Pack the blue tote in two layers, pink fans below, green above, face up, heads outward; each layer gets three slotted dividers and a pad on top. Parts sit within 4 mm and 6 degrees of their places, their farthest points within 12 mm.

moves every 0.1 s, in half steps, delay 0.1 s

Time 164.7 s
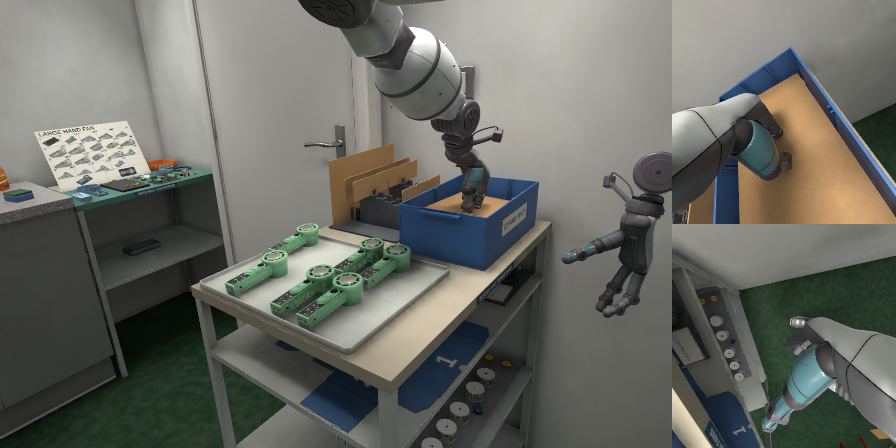C519 R623610452419557490558581491119t521486652i530630654m506630655e733574383 L577584504487598485441480422004t522459651i523422654m509446590e502464422

Lt498524503i498483501
Lt498526503i497481501
Lt498526504i498482502
L500498500t498529503i497479502
L500496500t498531503i497478502
L500496500t498533503i497477502
Lt498534503i497476502
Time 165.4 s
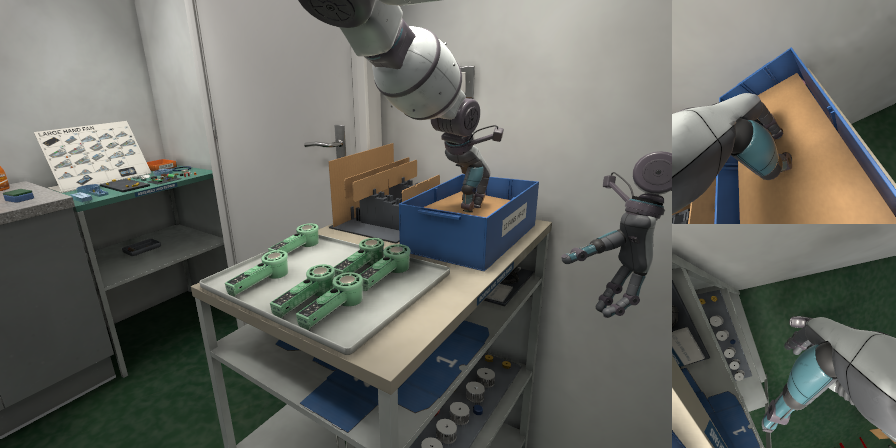C519 R623610452419557490558581491119t521486652i530630654m506630655e733574383 L577584504487598485441480422005t522459651i523421654m509446592e502463422

Lt498535502i497475501
hold
Lt500502500i499491500
Lt500482500i499495501
Lt501479500i500498501
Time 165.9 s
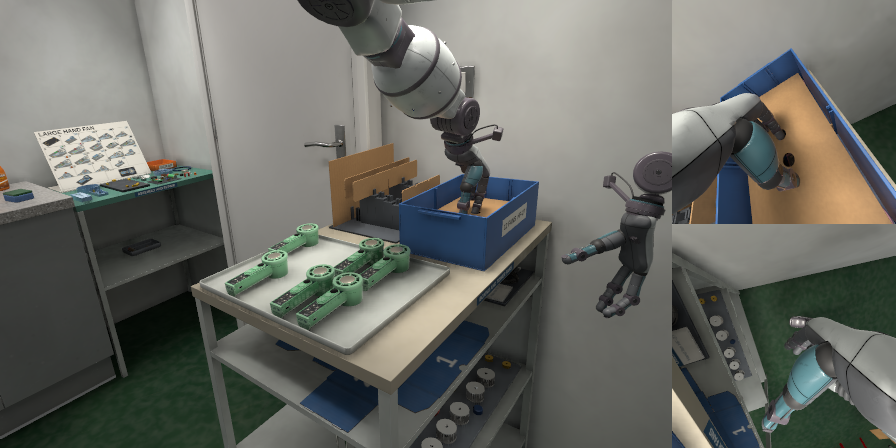C519 R623610452419557490558581491119t521486652i530630654m506630655e733574383 L576583503487598485441480422042t521487654i521404655m509446593e502463421

Lt501486499i500501500
Li500502500
L500500500i500502500
L500494500t500499500i500503500
L500490502i501505499
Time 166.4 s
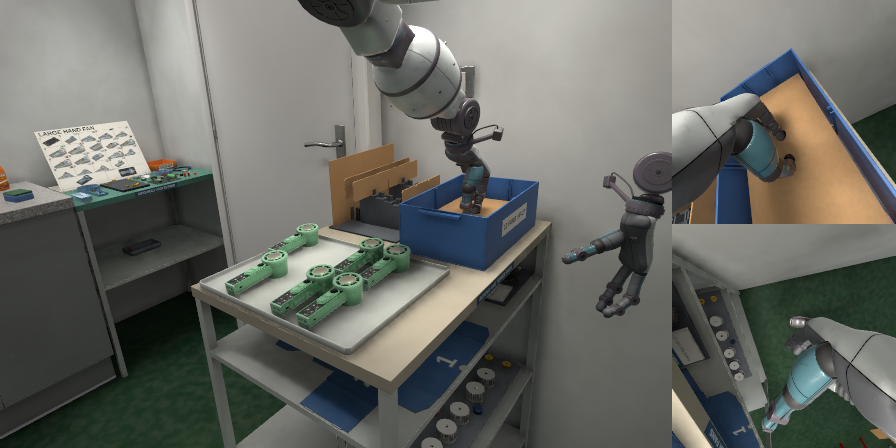C519 R623610452419557490558581491119t521486652i530630654m506630655e733574383 L577583503487598485441480422022t522469653i521408656m509446593e502463421

Li501506499
L500498500i501505499
hold
Li500502500
hold
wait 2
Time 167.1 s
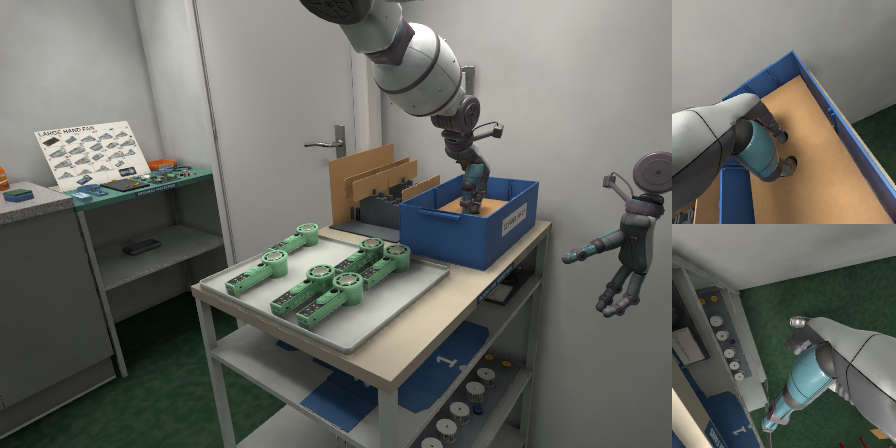C519 R623610452419557490558581491119t521486652i530630654m506630655e733574383 L577582504487598485441480422018t522469653i523414655m509446593e502462421

Li500501500
L500498500
L500490500
L500478500
L500466500e499474494
L501464498e499472494
L502476500e499482496
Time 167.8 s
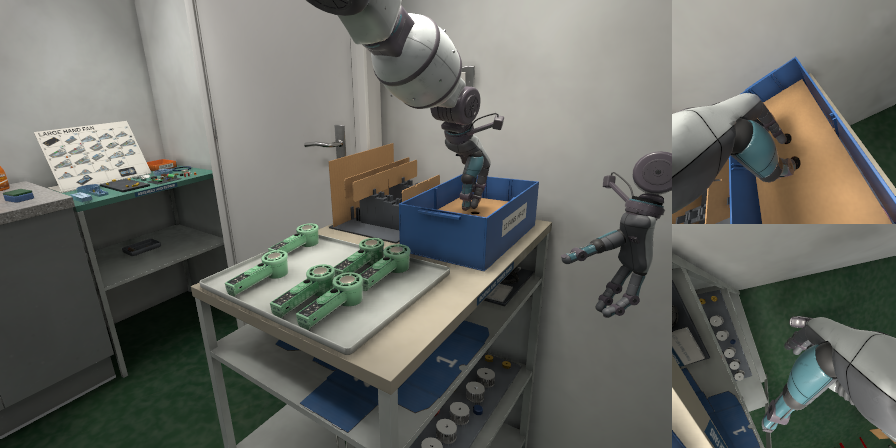C519 R623610452419557490558581491119t521486652i530630654m506630655e733574383 L576577504487598485441480422018t522469653i523415655m509446593e501459420

hold
hold
L498500500
hold
hold
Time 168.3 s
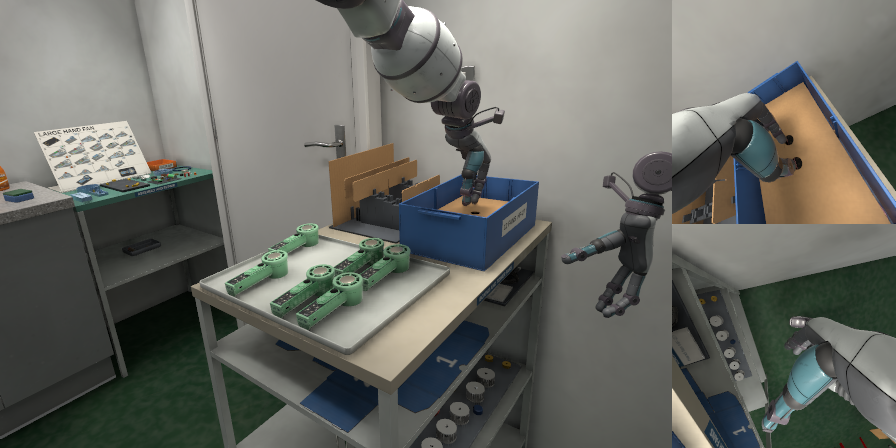C519 R623610452419557490558581491119t521486652i530630654m506630655e733574383 L576575504487598485441480422018t522469653i523415655m509446593e501457420

L497478497500502500500t500499500
L489458490500506500500
L468446469500518500500
L445452443498530500500e456480428
L425460427498538500500e448492410
